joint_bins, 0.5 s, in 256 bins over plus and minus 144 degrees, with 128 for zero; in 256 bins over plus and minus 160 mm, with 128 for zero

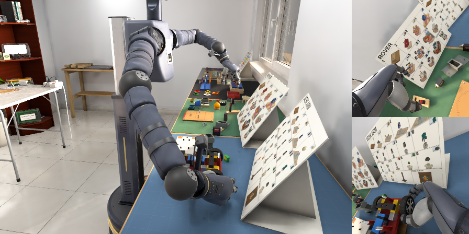R joints 23 71 -57 36 165 -84 -39, 370 -556 807, -14 89 -44, 97 2 -26, 49, tips 15 11 124, 23 74 125, 6 76 125, -10 43 56, -22 42 51. L joints 102 70 -113 134 59 -50 46, 433 199 942, 0 0 -100, -87 50 0, 53, tips 15 0 124, 15 -93 125, 6 -44 74, -10 -40 66, -22 -39 59. Torso joints 679. Base. Camera 359 -1178 1216, -16 93 -33, 99 17 0

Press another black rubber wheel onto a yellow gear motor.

123 130 132 134 128 132 129 90 128 128 128 128 128 128 128 128 128 128 128 128 128 128 128 128 128 128 128 128 128 128 142 128 128 128 128 128 128 128 128 128 128 128 128 128 128 128 128 128 128 128
